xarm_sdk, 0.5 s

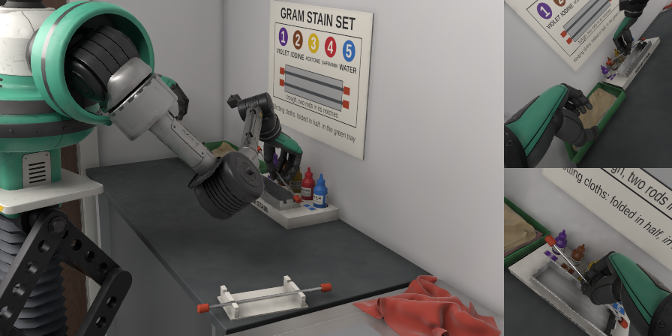R 557 -127 925, 3 18 -98, 99 -15 0, 0, tips 15 43 123, 21 53 125, 4 50 124, -13 49 121, -28 50 110. L 517 211 1016, 16 -18 -97, -67 70 -24, 34, tips 15 -23 124, 21 -72 125, 4 -72 125, -13 -72 122, -27 -74 109. Base. Camera -574 -1107 1422, 70 65 -31, 69 -73 1
right.set_servo_cartesian([557.4, -127.2, 925.4, -179.9, -10.8, 81.4])
right.set_gripper_position(0)
right.move_thumb(15.1, 43.3, 122.9)
right.move_index(21.2, 53.0, 124.7)
right.move_middle(3.7, 50.5, 123.9)
right.move_ring(-12.7, 49.4, 120.7)
right.move_little(-27.8, 49.8, 109.6)
left.set_servo_cartesian([517.2, 211.4, 1015.6, -166.0, -0.4, -136.0])
left.set_gripper_position(299)
left.move_thumb(15.3, -22.8, 124.0)
left.move_index(21.0, -71.5, 125.3)
left.move_middle(3.8, -71.6, 125.0)
left.move_ring(-12.8, -72.2, 121.9)
left.move_little(-27.5, -73.9, 109.2)
base.move(0.0, 0.0, 0.0)

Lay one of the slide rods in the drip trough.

right.set_servo_cartesian([557.2, -127.9, 917.6, -179.8, -11.0, 81.3])
right.move_thumb(15.8, 49.8, 120.7)
right.move_index(20.4, 48.5, 123.3)
right.move_middle(3.8, 49.5, 123.5)
right.move_ring(-12.2, 48.7, 120.6)
right.move_little(-27.7, 49.8, 109.6)
left.set_servo_cartesian([517.1, 211.4, 1015.7, -166.0, -0.4, -136.0])
left.set_gripper_position(301)
left.move_thumb(15.4, -22.5, 124.0)
left.move_index(21.0, -71.6, 125.2)
left.move_middle(3.9, -71.7, 125.0)
left.move_little(-27.4, -74.3, 109.2)
base.move(0.1, 0.1, 0.0)
